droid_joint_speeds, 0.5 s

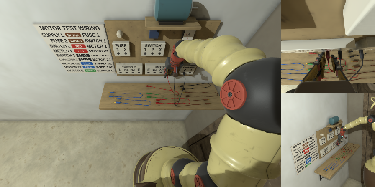R joints 3 -5 27 97 1 40 -2, 619 -29 182, 36 -1 -93, -4 -100 -1, 21. Torso joints 120. Base. Camera 50 188 742, 59 -3 -81, -4 -100 0

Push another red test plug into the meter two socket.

[-0.01, -0.13, -0.03, 0.07, -0.02, 0.07, -0.10, 0.81, 0.000, 0.000, 0.000, 0.000]
